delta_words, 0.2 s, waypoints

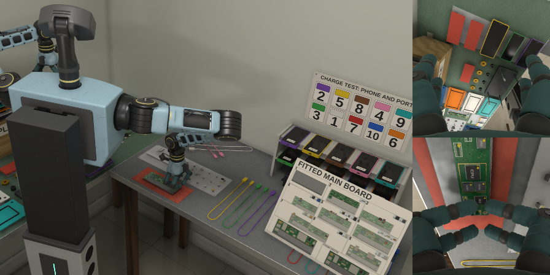R -34 1113 1370, 7 100 -5, 58 0 81, 7, tips 19 -11 109, 19 12 109, -19 12 109, -19 -11 108. L -595 805 1637, 0 100 0, 97 0 -25, 112, tips 19 66 131, 19 -66 131, -19 -66 131, -19 66 131. Base. Camera 1982, 4 53 84, 100 -7 0

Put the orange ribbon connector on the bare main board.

R right 4 up 7 away 8 tipnear 1 cw 6 tipright 1 close 1t500501499i500500500m500499500r500500500 L right 0 B500501500
